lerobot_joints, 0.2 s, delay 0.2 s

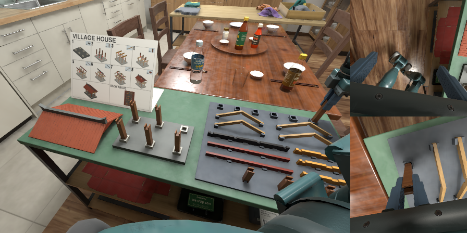R joints 91 86 -100 42 -84 85 -92, 294 -758 104, 0 0 -100, -74 67 0, 15. L joints 129 63 -112 107 -70 98 -103, 410 312 278, 1 1 -100, 58 -82 0, 110. Torso joints 316. Base. Head -26 43. Camera 104 -36 499, 66 -32 -68, -44 -90 0
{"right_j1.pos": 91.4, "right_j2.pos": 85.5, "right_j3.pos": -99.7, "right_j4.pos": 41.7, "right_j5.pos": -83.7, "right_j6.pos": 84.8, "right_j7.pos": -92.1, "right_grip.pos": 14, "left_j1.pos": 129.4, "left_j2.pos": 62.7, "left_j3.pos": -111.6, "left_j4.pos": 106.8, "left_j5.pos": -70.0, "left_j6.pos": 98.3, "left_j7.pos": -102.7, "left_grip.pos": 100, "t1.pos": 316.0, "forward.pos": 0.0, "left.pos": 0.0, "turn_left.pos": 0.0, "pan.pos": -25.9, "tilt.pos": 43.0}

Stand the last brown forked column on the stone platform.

{"right_j1.pos": 99.0, "right_j2.pos": 85.8, "right_j3.pos": -93.6, "right_j4.pos": 42.0, "right_j5.pos": -93.5, "right_j6.pos": 94.3, "right_j7.pos": -92.4, "right_grip.pos": 0, "left_j1.pos": 129.3, "left_j2.pos": 62.7, "left_j3.pos": -111.6, "left_j4.pos": 106.8, "left_j5.pos": -70.0, "left_j6.pos": 98.3, "left_j7.pos": -102.7, "left_grip.pos": 100, "t1.pos": 316.0, "forward.pos": 0.0, "left.pos": 0.1, "turn_left.pos": 0.0, "pan.pos": -25.8, "tilt.pos": 43.0}
